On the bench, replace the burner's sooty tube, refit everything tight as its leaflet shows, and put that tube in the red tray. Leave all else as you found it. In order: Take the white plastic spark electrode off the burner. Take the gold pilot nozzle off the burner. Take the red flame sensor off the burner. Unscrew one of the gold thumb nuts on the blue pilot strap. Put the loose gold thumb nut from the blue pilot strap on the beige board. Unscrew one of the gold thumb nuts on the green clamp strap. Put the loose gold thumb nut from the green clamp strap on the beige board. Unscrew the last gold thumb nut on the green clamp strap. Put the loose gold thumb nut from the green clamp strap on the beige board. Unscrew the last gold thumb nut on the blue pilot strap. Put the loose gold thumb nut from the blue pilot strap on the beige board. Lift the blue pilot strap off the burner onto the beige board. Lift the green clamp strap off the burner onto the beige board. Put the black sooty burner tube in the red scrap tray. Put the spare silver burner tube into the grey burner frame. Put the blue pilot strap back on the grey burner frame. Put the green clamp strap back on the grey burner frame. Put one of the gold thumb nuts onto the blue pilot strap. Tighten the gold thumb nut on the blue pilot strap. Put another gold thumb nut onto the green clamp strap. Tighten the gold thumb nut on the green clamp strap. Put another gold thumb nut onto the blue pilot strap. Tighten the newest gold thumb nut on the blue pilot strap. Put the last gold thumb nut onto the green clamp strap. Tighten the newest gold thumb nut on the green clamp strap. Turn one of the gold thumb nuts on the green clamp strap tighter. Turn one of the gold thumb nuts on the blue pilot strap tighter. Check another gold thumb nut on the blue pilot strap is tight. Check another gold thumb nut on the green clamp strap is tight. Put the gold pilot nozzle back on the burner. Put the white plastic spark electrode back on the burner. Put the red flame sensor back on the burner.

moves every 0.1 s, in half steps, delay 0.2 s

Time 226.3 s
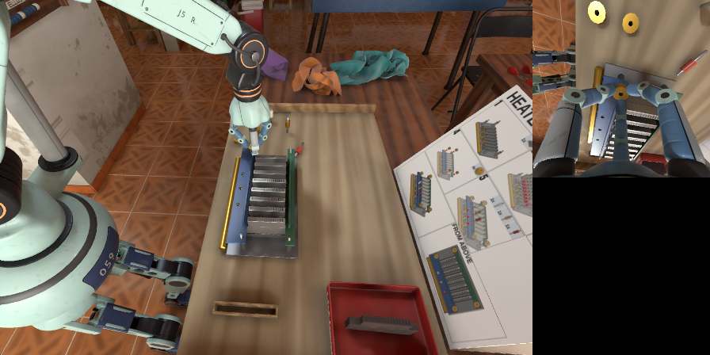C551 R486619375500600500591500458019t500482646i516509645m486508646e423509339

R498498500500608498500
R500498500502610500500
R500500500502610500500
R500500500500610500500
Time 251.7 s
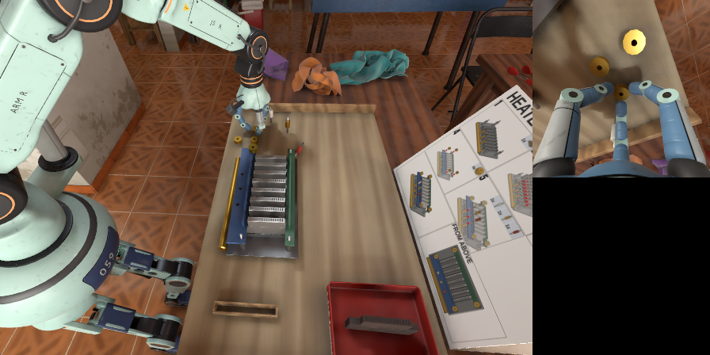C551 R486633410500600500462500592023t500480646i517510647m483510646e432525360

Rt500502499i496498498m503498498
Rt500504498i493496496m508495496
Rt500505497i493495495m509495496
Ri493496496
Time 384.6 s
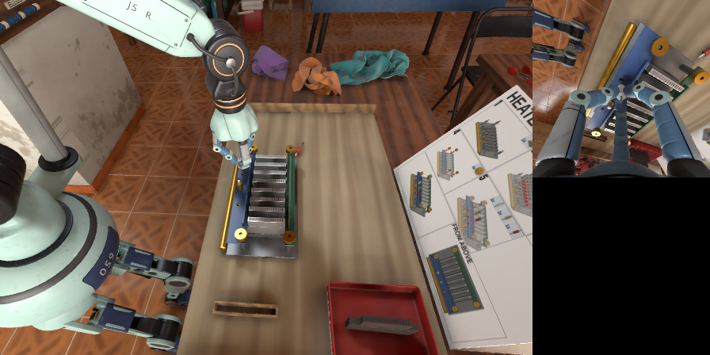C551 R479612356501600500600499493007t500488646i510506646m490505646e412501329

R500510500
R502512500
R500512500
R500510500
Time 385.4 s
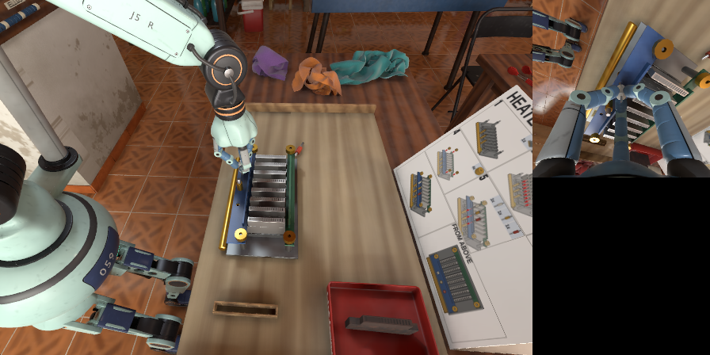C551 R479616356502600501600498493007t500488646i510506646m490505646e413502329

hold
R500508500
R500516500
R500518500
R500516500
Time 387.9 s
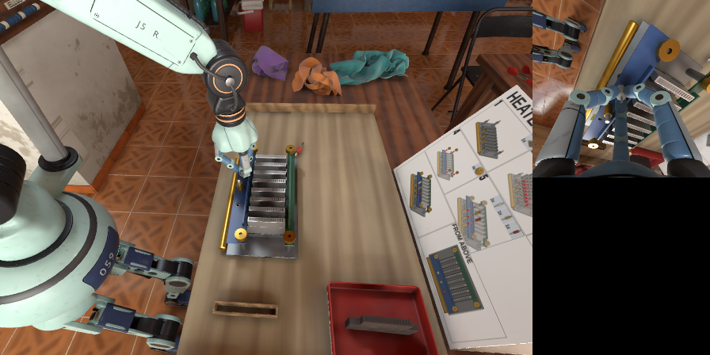C551 R479619356503600501600498493007t500488645i510506646m490505646e415502330

Rt500496499i504502499m497502499
R500496500500498500500
R500488498t500499500i502501500
R498478499500500500500t500499501i502501501m498502501
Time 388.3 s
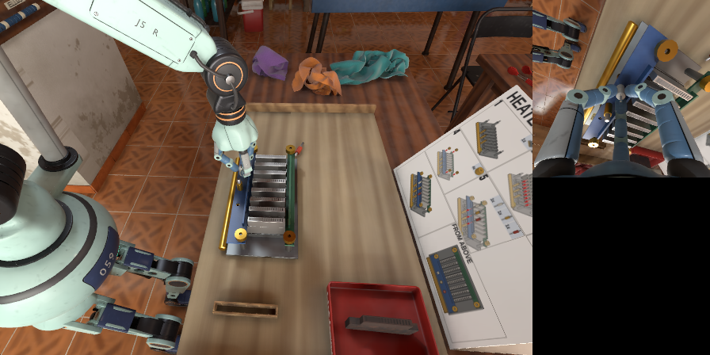C551 R479618356503600501600498493014t500485646i513508646m487507646e414502330

R498466500t500498501i502501501m497502501
R503460503500506500500
R520468516500526500500t500498500
R539482532502550501500t500499500i501500500
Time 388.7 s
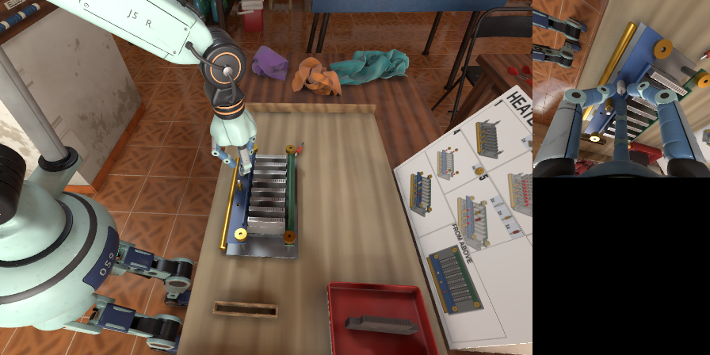C551 R479614356503600501600497493020t500482646i515509646m485509646e412501329

R556490546502576501500
R564496552502592501500
R565500554502598501500
R565500554502600501500
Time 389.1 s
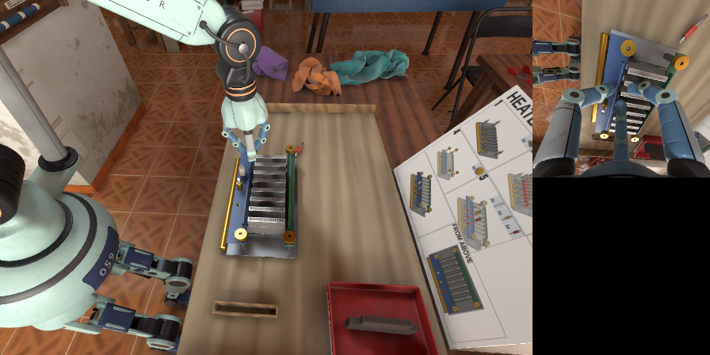C551 R487608362502600501591498458023t500481646i517510646m483510647e416503332

R564500552502600500500
R564502552502600500500
R565504554502600500500
R565508554500598500500
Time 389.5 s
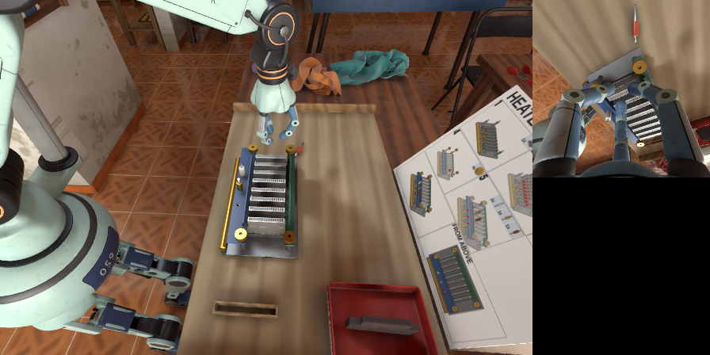C551 R501608374501600500538500407023t500481646i517510646m483510647e428513339

R557522548500588500500
R544536537502572500500
R525556519501542498500
R507568504
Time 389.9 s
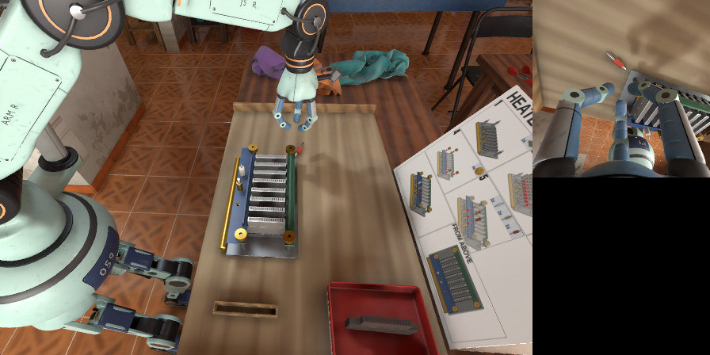C551 R515611385500600499467499405023t500481646i517510646m483510647e440527348

R500562500500502500500
R500546500
R500526500
hold
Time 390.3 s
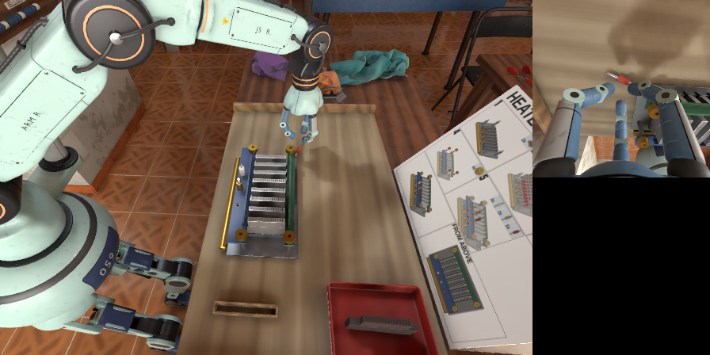C551 R518623388500600500450500413023t500481646i517510646m483510647e445535351

hold
hold
hold
Rt500485501i505503501m496503500
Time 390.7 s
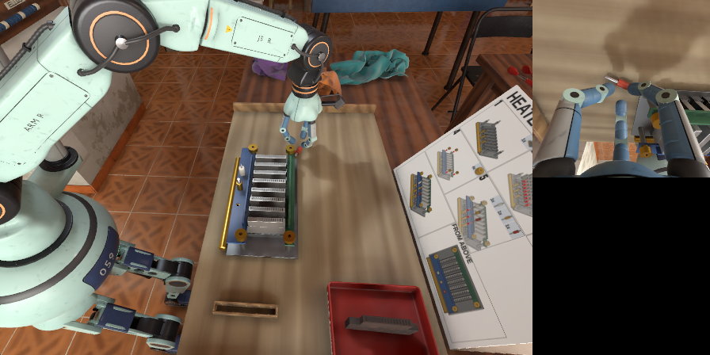C551 R518627388500600500450500413023t500481646i517510646m483510647e445536351

hold
Rt500484500i504502500
Rt500485500m498501500
hold
hold
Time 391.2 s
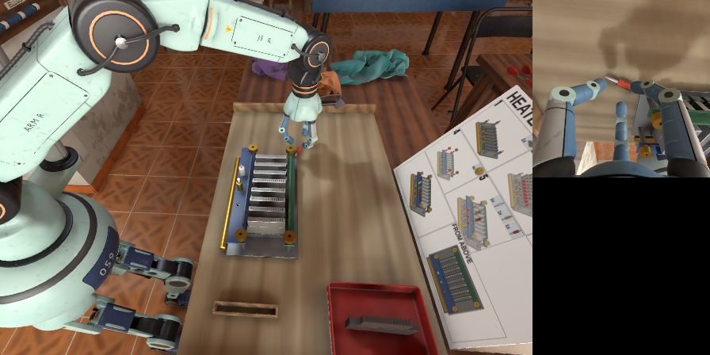C551 R518627388500600500450500413039t500466647i521512647m479512647e445535351

hold
hold
hold
R500514502500494500500
R500528502500490500500
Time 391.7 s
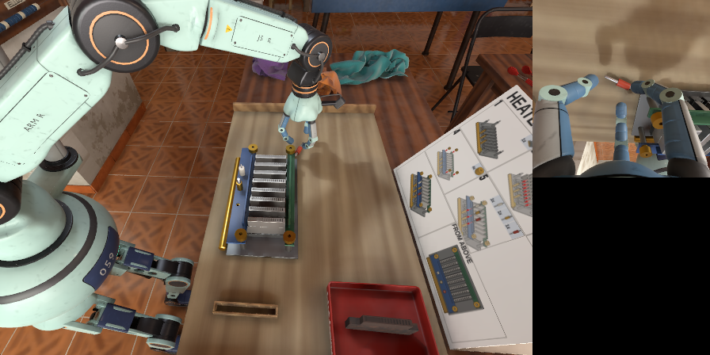C551 R518627388500600500450500413047t500455647i521512646m479513647e445535351

R500534502
R500534500
R500522500
hold
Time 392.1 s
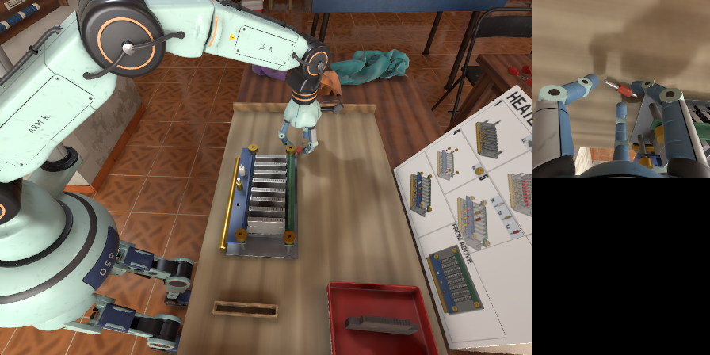C551 R518633388500600500454500411047t500455647i521512646m479513647e446538351

hold
hold
Ri496498500m504497500
hold
Ri496498500m504497500
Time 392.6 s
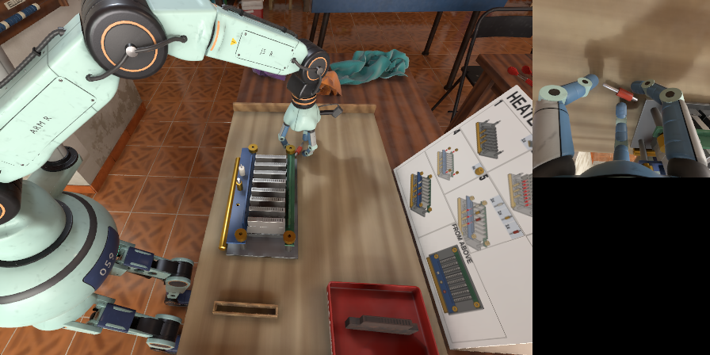C551 R518634388500600500454500411046t500455647i521512646m479512647e447539352

hold
hold
Rm501500500
hold
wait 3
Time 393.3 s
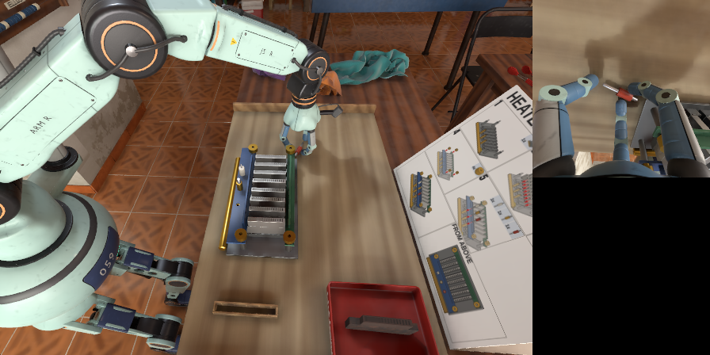C551 R518634388500600500454500411040t500455647i517510646m483510647e447539352

R500502500
R500504500
R500506500
R500506500
R500504500
R500500500t500500499
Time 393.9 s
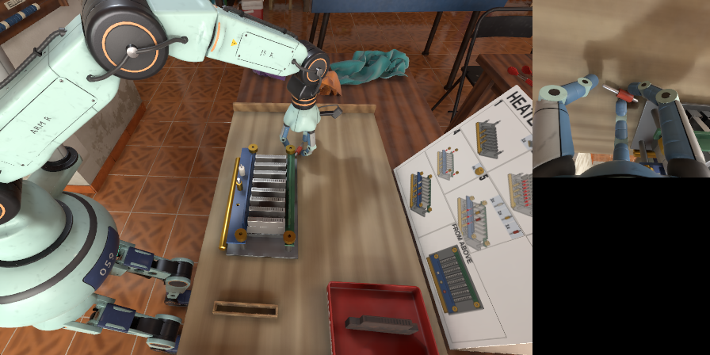C551 R518635388500600500454500411040t500455647i517510646m484509646e447539352

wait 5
Ri494497498
Rm506496498
Ri494497498m507496497
Ri495497498
Ri495497499m507497497
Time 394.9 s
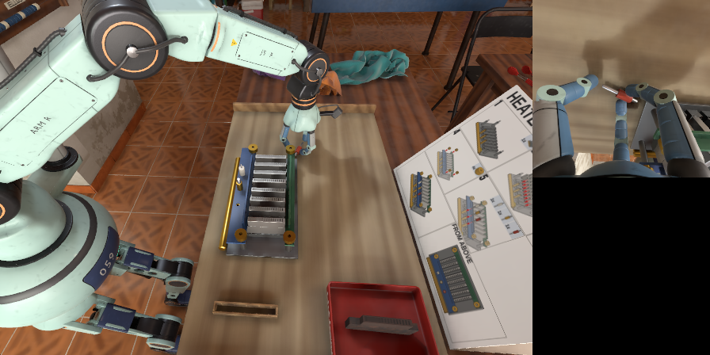C551 R518635388500600500454500411035t500455646i513508645m486508646e447539352

Rm508498497
hold
Ri494499498m506499498
hold
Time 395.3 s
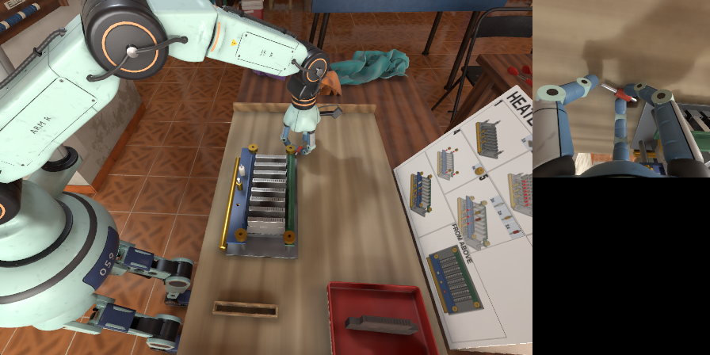C551 R518635388500600500454500411032t500455646i513505646m488506645e447539352

hold
R500492500
R500484500
R500478500
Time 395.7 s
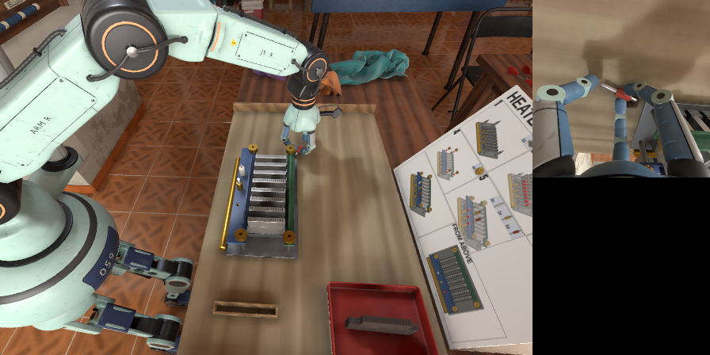C551 R518635388500600500454500411032t500455646i513505646m488506645e447539352

R500474500500492500500
R500476502500452500500
R501484504500410500500
R499488506500392500500
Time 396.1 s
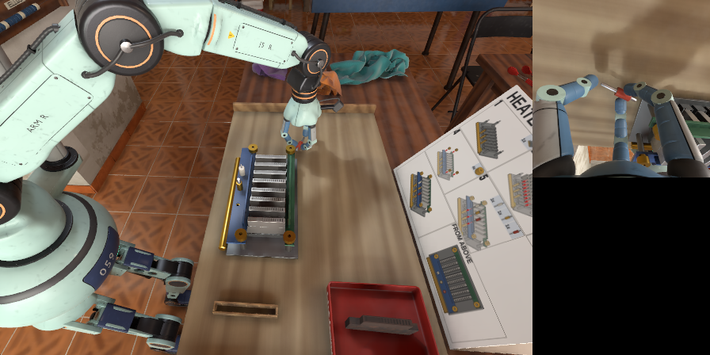C551 R518629388500600500469500405032t500455646i513505646m488506645e446537351

R498488509500388500500
R498492511500390500500
R498494511500388500500
R499496513500386500500
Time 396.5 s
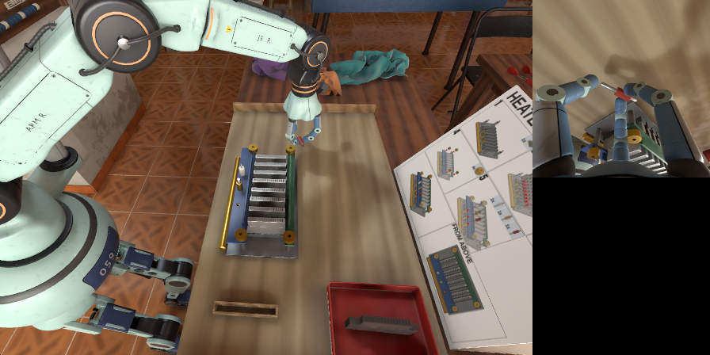C551 R518627390500600500549500413032t500455646i513505646m488506645e445536352

R499496513500388500500
R499498513498390500500
R499498513498388500500
R499500513500388500500
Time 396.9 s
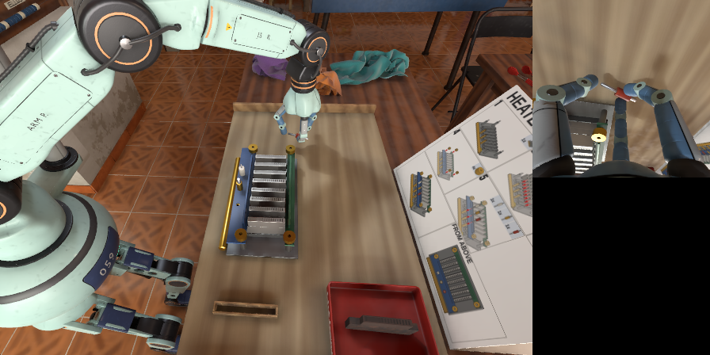C551 R518626393500600500595500469032t500455646i513505646m488506645e445537353

R498500511500388500500
R498498511500388500500
R499500513500388500500
R499500513500388500500
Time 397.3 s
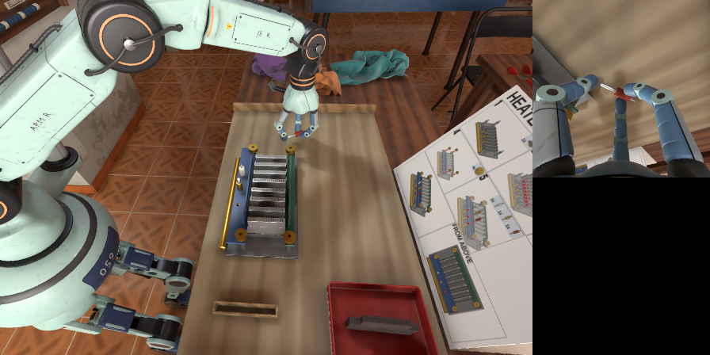C551 R517626396500600500580500560032t500455646i513505646m488506645e445538355

R499500513500390500500
R497502513498388500500
R497504513498388500500
R499504513500388500500
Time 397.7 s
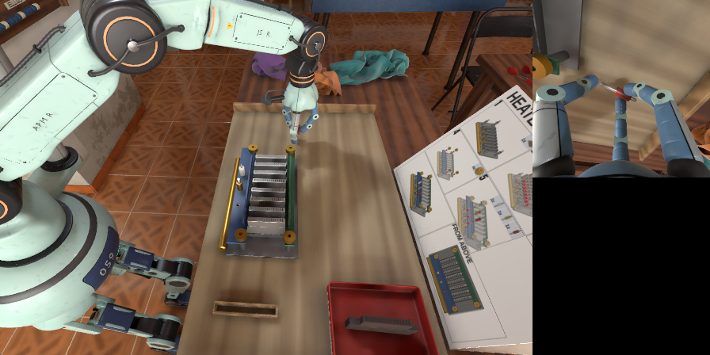C551 R517626398500600500507500600032t500455646i513505646m488506645e445539356

R499504513500386500500
R498506511500388500500
R498510511500388500500
R500512508500388500500
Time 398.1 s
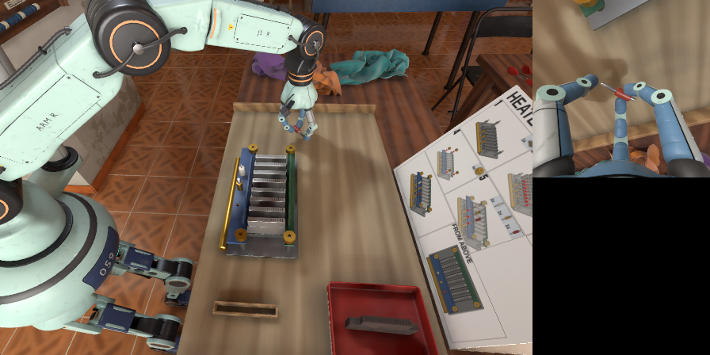C551 R517627401500600500437500578032t500455646i513505646m488506645e445541357

R499516506500398498500
R500520502500434498500
R500524500500476500500
R500524500
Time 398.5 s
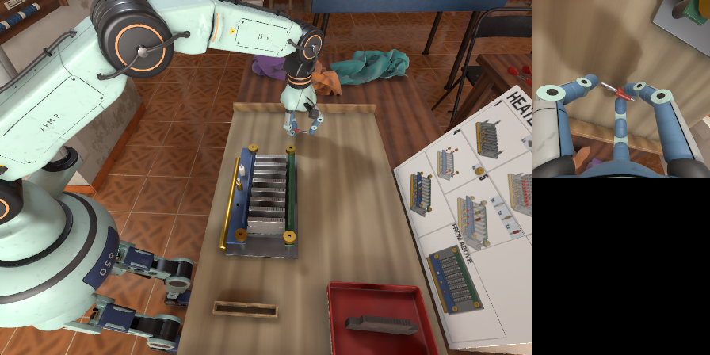C551 R517631402500600500400500508032t500455646i513505646m488506645e446543359

R500520500
hold
R500504500
R500500500
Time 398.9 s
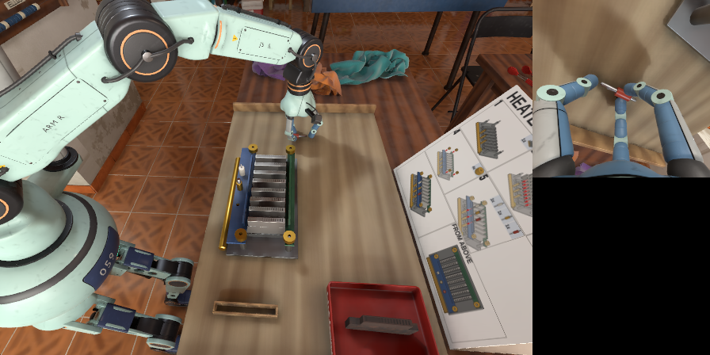C551 R517635402500600500400500506032t500455646i513505646m488506645e447544359

hold
Ri504502500m496502500
hold
hold
Ri503502499m497502499
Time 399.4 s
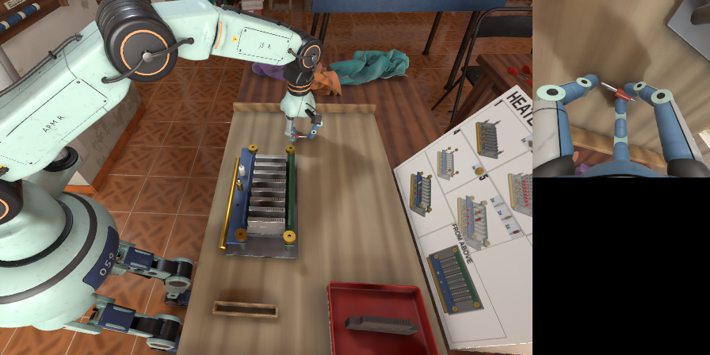C551 R517635402500600500400500507033t500455646i514506646m488506645e447544359

Ri503503499m496503500
Ri504504500m495504501
Ri505505501m494505502
hold
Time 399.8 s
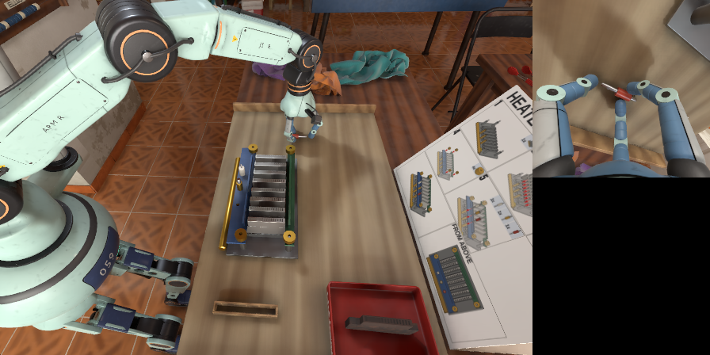C551 R517635402500600500400500507040t500455646i518509645m483509645e447544359

Rm497502501
hold
hold
R500490500t500511500
R500480500
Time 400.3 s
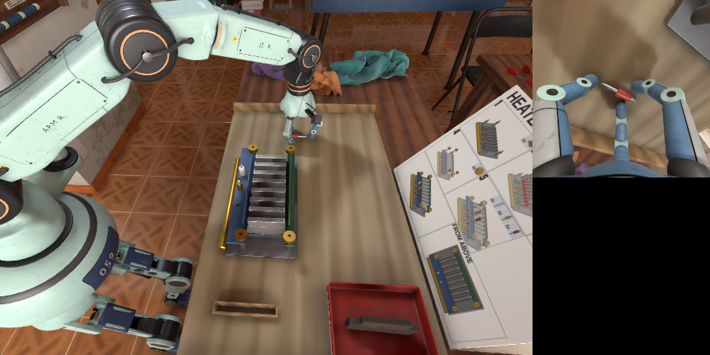C551 R517635402500600500400500507048t500455646i522513646m478513646e447544359

R500472500t500511500
R500470500501500496500t500511500
R498476500497500470500t500505499i492496498m508495497
R496484499494500442500t500503500i500500501m500499500
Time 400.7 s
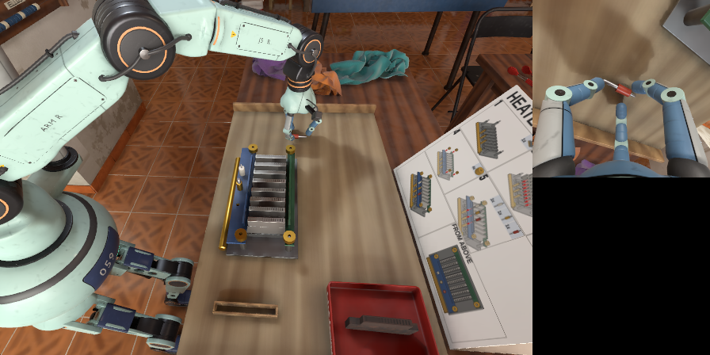C551 R517631402500600500400500507041t500465646i522513646m477513647e446543359

R492488500495500435500t500505499i494497498m506496498
R490492500496500441500t500514496i486492493m514492493
R492496502498500447500t500499500i501501500m499501500
R491498504498500449500t500497502i507504503m493505503
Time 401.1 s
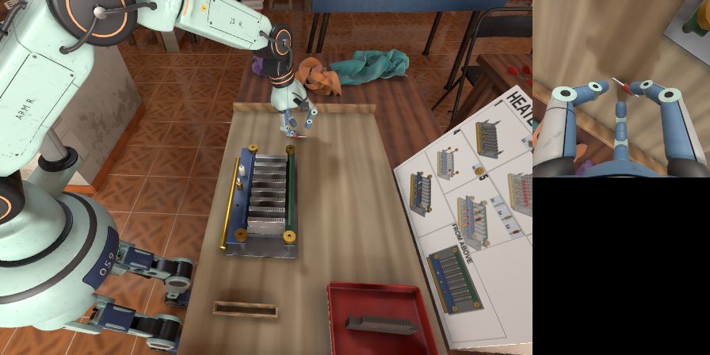C551 R517627402533594497406533506032t500472646i519511646m481511645e436527357

R491500504496500450500
R491500504496500450500t500499501i506503502
R493500506498498459500
R497500505501498479500m499500500
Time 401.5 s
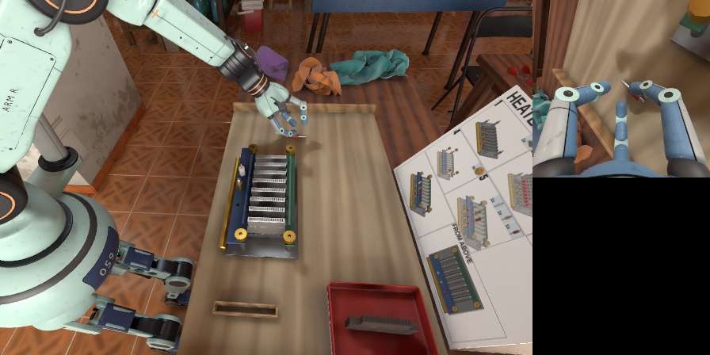C551 R516626402566575495425566505033t500474646i520512646m480512646e429521359

R500500500
hold
hold
R500500500t500494500i499499500m501499500
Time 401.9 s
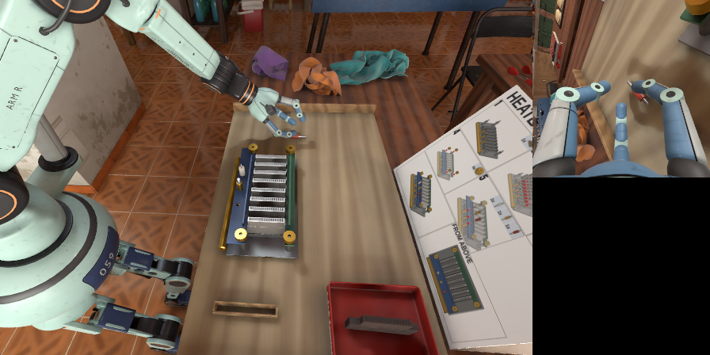C551 R515626402578562495438579504036t500474646i522513647m478513647e428522361

hold
hold
hold
hold
hold
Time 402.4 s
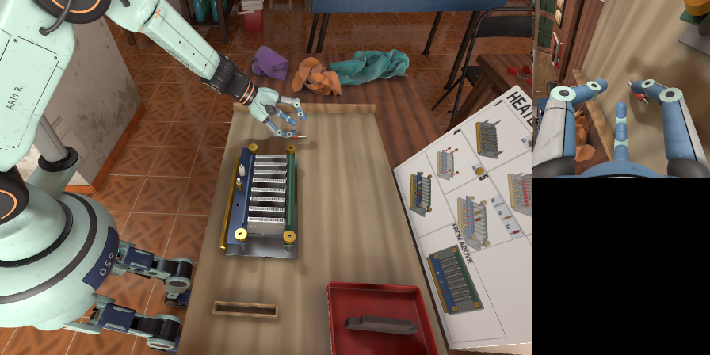C551 R515626402578562495438579504038t500468646i521512647m479512647e428522361

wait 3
R499512496
R499524494500498498500
R499528496
R500528498
R500518500
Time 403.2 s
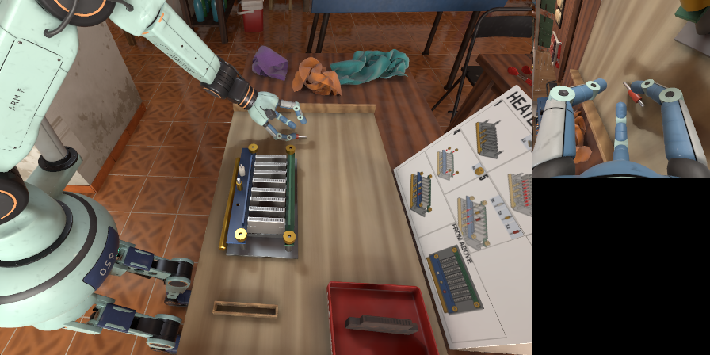C551 R515629402579561495439579503038t500468646i521512647m479512647e429524362

hold
hold
Ri496498500m504498500
hold
Ri496498500m504498500
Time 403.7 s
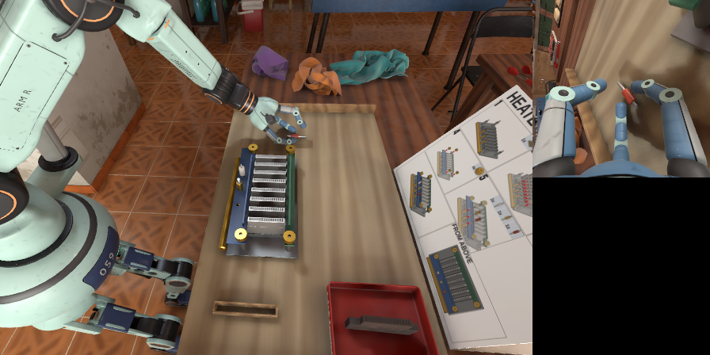C551 R515632402579561495439579503038t500468646i521512647m479512647e431526363

hold
hold
hold
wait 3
R500502500
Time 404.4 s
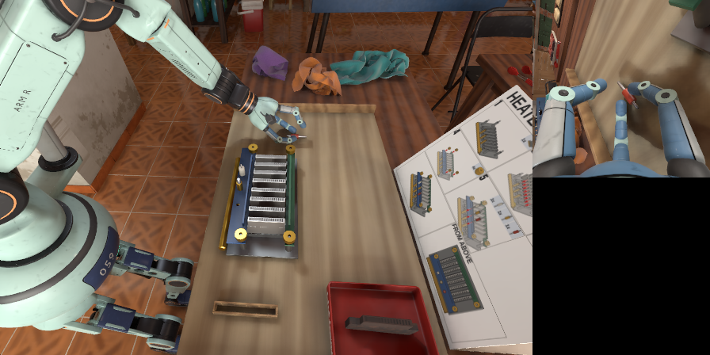C551 R515632402579561496439579503031t500468646i517510647m483510647e431526363

R500504500
R500504500
R500504500
R500504500
R500504500
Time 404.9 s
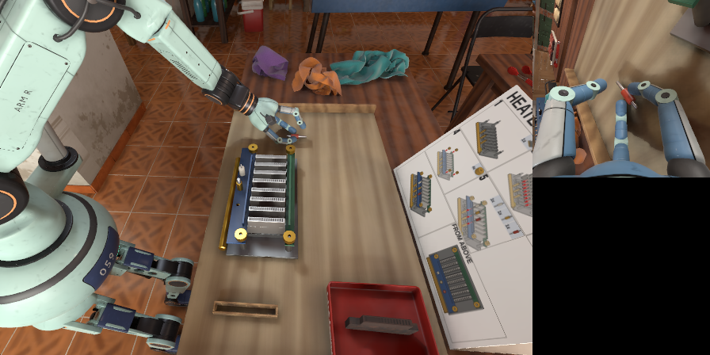C551 R515633402579561495439579503031t500468646i517510647m483510647e431526363

R500504500
R500506500
hold
hold
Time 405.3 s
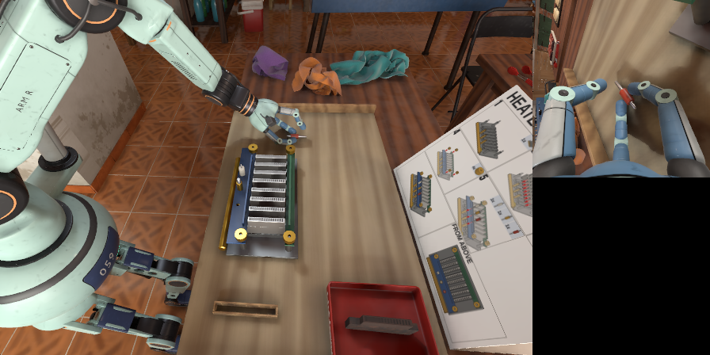C551 R515634402579561495439579503031t500468646i517510647m483510647e431527363

hold
Ri495497499m506496498
Ri493497498
Ri493496498m506497498
Ri493496497m506497498
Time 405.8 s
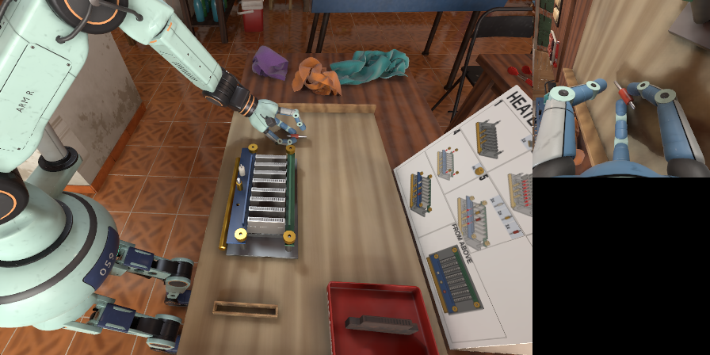C551 R515634402579561495439579503028t500468646i515508646m485508646e431527364

Ri492496496m507498497
hold
Ri493499497m506499498
hold
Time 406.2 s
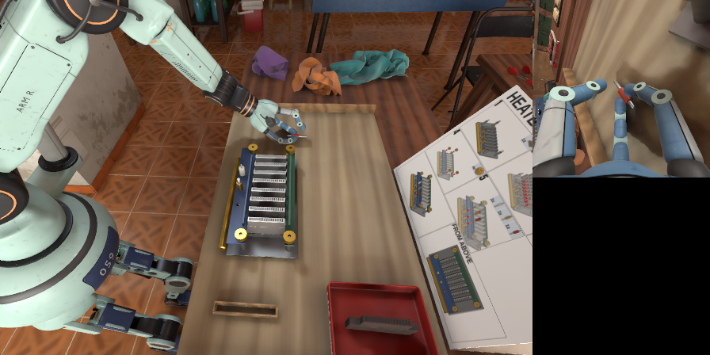C551 R515634402579561495439579503023t500468646i512505645m487506645e431527364

Ri494500498
hold
hold
R500496500
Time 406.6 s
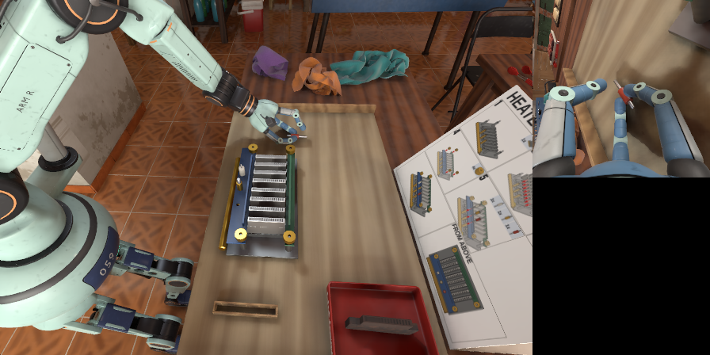C551 R515634402579561495439579503023t500468646i512506645m487506646e431527364

R500490500
R498484500
R500478500
R500476500
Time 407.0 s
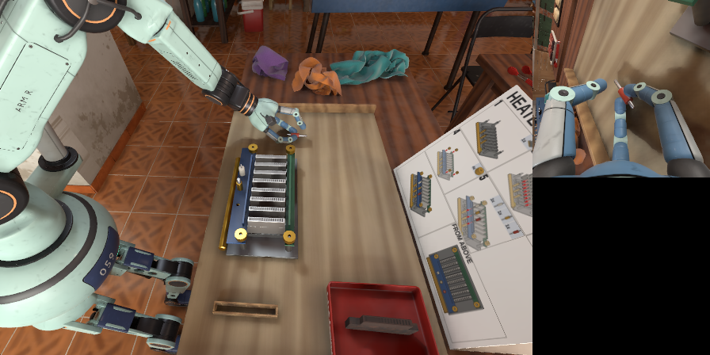C551 R515633402579561496439579503023t500468646i512506645m487506646e431526363

R500478500
R500488500
hold
hold
